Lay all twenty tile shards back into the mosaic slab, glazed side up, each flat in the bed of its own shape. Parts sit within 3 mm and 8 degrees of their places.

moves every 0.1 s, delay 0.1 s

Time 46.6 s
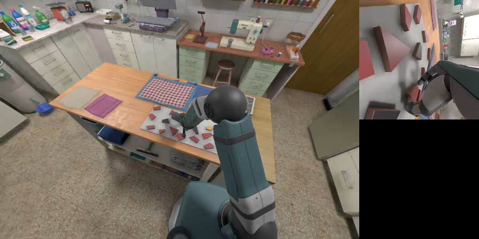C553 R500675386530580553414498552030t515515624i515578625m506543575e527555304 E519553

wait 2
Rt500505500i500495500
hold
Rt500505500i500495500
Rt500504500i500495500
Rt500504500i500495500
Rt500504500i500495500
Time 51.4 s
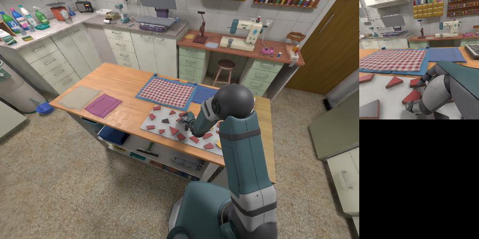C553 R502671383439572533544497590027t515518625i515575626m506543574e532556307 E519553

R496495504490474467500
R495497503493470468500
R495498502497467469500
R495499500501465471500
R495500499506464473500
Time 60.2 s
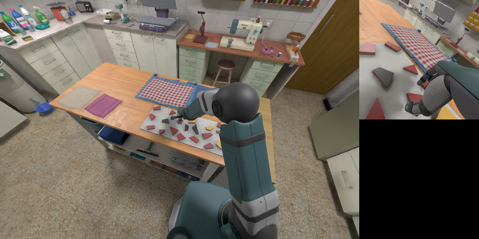C553 R497670381479598501494498600031t515515625i515578626m507544574e531551301 E519553

R500488501t500502500i500499500
R501473501500500499500
R504458503498499498500
R508450506495499496500
R517455514490498493500
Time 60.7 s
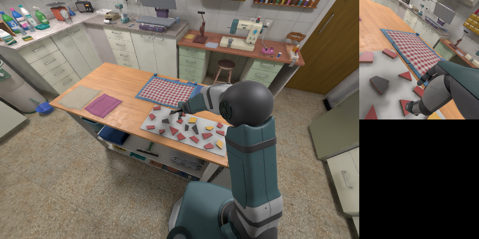C553 R498657382481598499493500600029t515517625i515577626m507544574e533546296 E519553

R525467521486498490500
R529484524484497490500
R529497523485496491500
R523500518488497494500
R517499512492498496500
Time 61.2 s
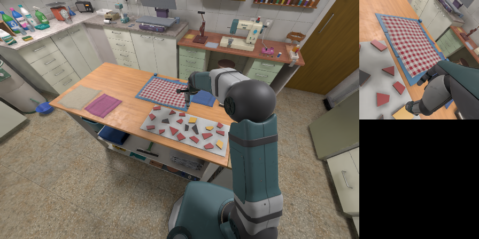C553 R512645392497596474490526596029t515517625i515577626m507544574e537548299 E519553

R509499505496498498500
R504499501
R501500500
R500500500500500500500
hold
R499501499500499500500t500501500i500498500
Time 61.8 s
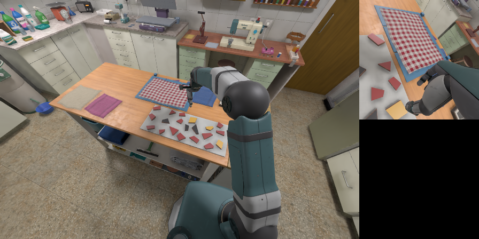C553 R515645394501595468489532594029t515517625i515577626m507544574e538552304 E519553

R496507496503494499500
R491515492506488498500
R485523486511482496500t500501500
R480528481515476495500
R478529478517473494500
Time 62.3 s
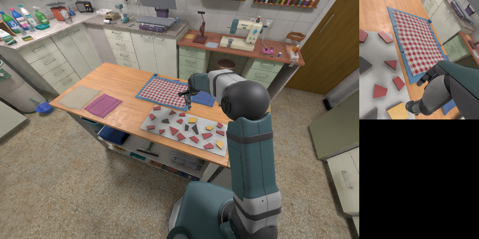C553 R513650392507597475478526594027t515517625i515576626m507544574e536550302 E519553

R478527477519473493500
R480524479519476493500
R483521482517481495500
R488520488512488497500
R493520494507493498500
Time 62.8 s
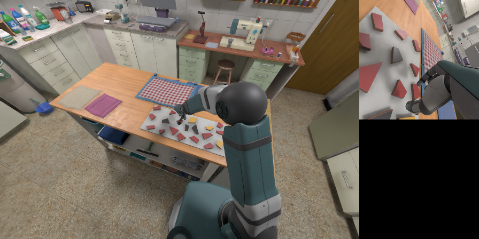C553 R502665382522596518436501577026t515518625i515575626m507544574e531548297 E519553

R497513497
R499504499
hold
hold
R499508501500499500500t500505500i500493500
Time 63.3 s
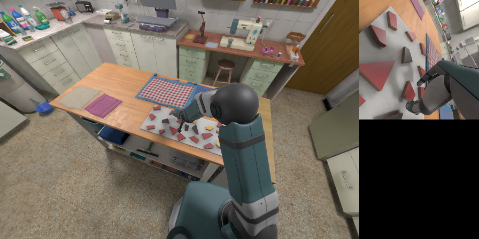C553 R500670380523594525431497572026t515518625i515575626m507544574e529550299 E519553

R499514501501499499500
R499511500t500505500i500493500
Rt500505500i500493500
R500500499500500500500t500505500i500493500
Rt500506500i501493500
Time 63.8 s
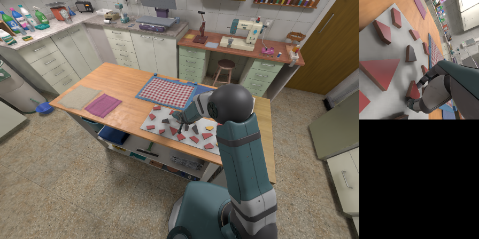C553 R500674380523594526430497571017t515523625i515567626m507544574e528552302 E519553

Rt500504499i501495498m500500499
R501501500500501501500i501495498m500500497
R501500501497506504500
R501500502493511507500t501505499m500500497
R502500502491517511500m500500497
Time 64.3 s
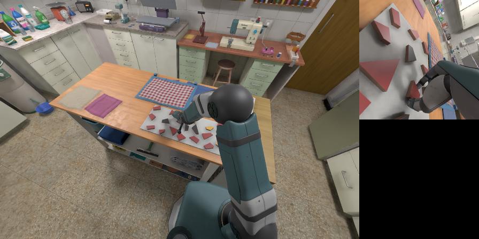C553 R500674380521595524433497574015t514524625i515565626m507544572e528552302 E519553

R502499502491521514500
R502499501493518512500
R502500501495513509500
R501500501498507505500
hold
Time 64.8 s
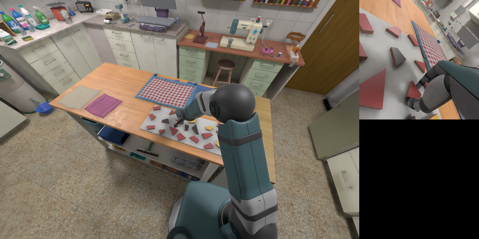C553 R500674381505600505459497591015t515524625i515565626m507544569e530552302 E519553

hold
Rt501503499i500497499m500500499
Rt500501500i500499500
Rt500499500i500501500m500500501
Rt500497500i500503500m500500501
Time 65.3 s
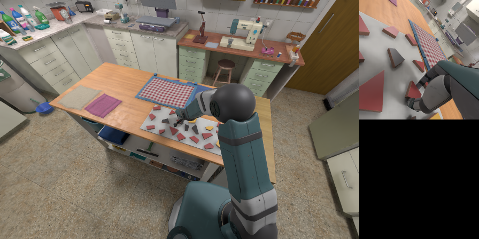C553 R500674381504600505461497592016t515524625i515565626m507544569e530552302 E519553

Rt500495500i500505500
Rt500488500i500513500m500500502
Rt500491500i500511500
Rt500493500m499500504
hold
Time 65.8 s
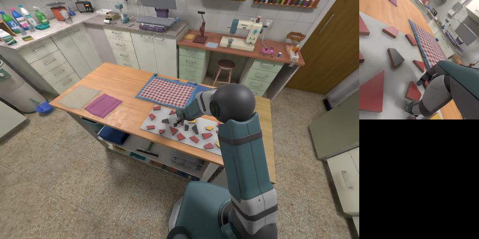C553 R500674381504600505461497592032t515513625i515578626m507544571e530552302 E519553

Rt501500500
R500498500t500501500m500500501
R500491499499502501500
R500486499498505504500t500503500
R500489498497511508500
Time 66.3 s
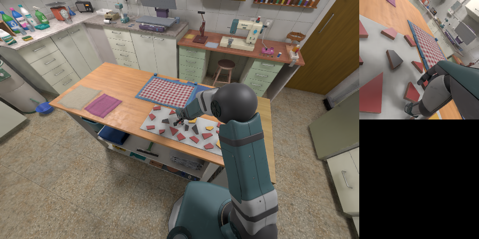C553 R500672380503600504463497593033t515513625i515579626m506544574e530552301 E519553

R499496498496516512500
R499501498497515511500
R499501499498511508500
R500500499499506505500
hold
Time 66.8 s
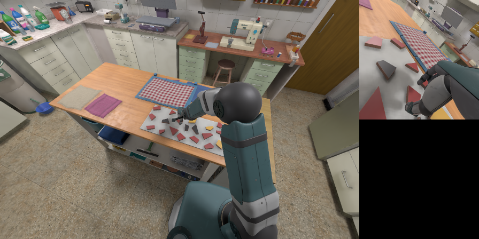C553 R499670380486599500485498599031t515515625i515579626m506544574e531550300 E519553

hold
hold
R500502500500503502500t500505500i500495500
R500504499500505504500
R501509499500505504500t500505500i500494500
R501512500500503503500t500504500i500494500
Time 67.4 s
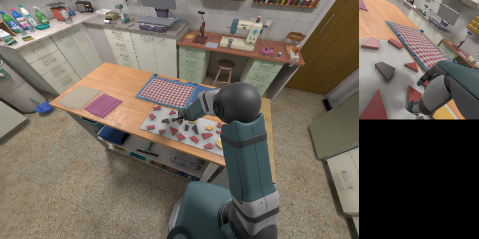C553 R499671379482598501490497599026t515518625i515575626m506544574e531550300 E519553

R500508500t500504500i500494500
Rt500504500i500494500
Rt500501500i500498500
Rt500504499i500495499m500500499
Rm500500497
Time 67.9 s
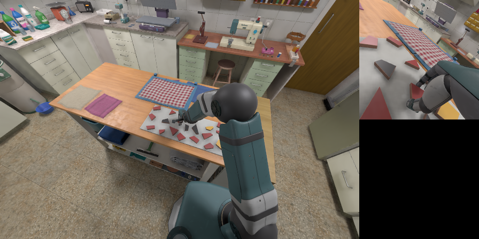C553 R499674379480598501493497600020t515522625i515570626m506544574e531552302 E519553

R500499500t500506499i501494499
R500492500m500500497
R500485500m500500497
R501488500
R500495500
hold
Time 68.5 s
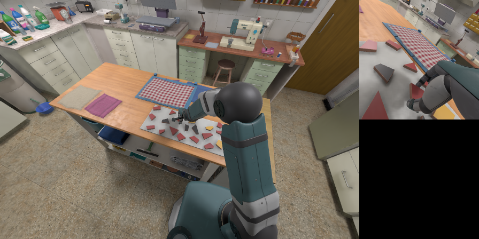C553 R499670379480598502493497600019t515522625i516569626m506544569e531550300 E519553

hold
R508492504500502500500
R519484510500504500500
R533480518501507500500
R544481525502509500500
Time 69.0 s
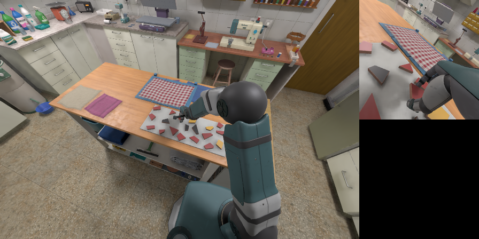C553 R502667381480598502496497600019t515522625i516569626m506544569e534548299 E519553

R553485530502510499500
R557490532502511499500
R559494533502511499500
R560496533503510499500
R560498533503510499500
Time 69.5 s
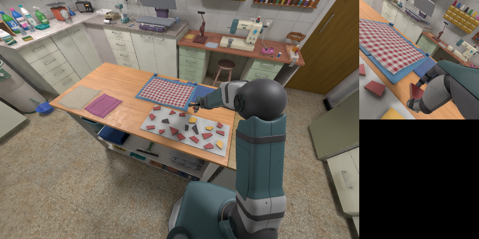C553 R529660397482598509514494599019t515522625i516569626m506544569e544549301 E519553

R560499533503510499500
R561500532502509499500
R561501532502509499500
R560501533503508499500
R560501533503508498500
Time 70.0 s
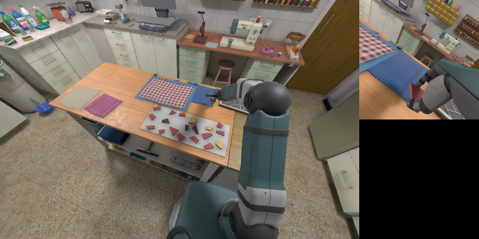C553 R561659415485598515532490594019t515522625i516569626m506544569e556557310 E519553

R560502533503507498500
R560503533503507498500
R559506533503507498500
R557508532503506498500
R552511529502505498500
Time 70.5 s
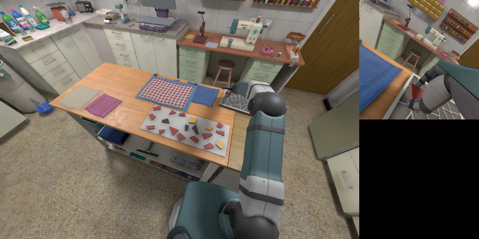C553 R592660433490597521544485589019t515522625i516569626m506544569e569575319 E519553

R544512524502504499500
R532513517502503499500
R520511511502502499500
R510507506t502505499i500495499m500500499
hold
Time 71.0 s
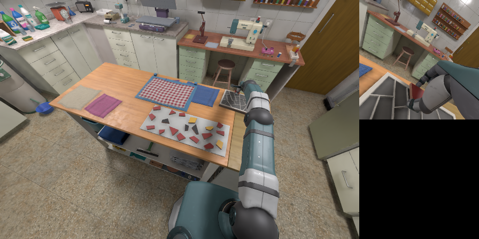C553 R613666445493597524549483585019t515522625i516569626m506544569e577601325 E519553

hold
hold
R501503499500499499500
R501506498499498498500t499504500m500500501
R501505498i500496499
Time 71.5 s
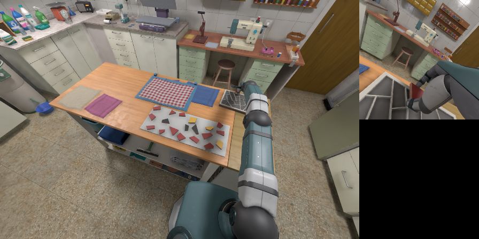C553 R614668445494597524549482585019t517522624i515569626m506544568e578603325 E519553

hold
Rt499504499m500500502
hold
Rt500502500i500497500m500500501
Rt500501500i500499500m500500499
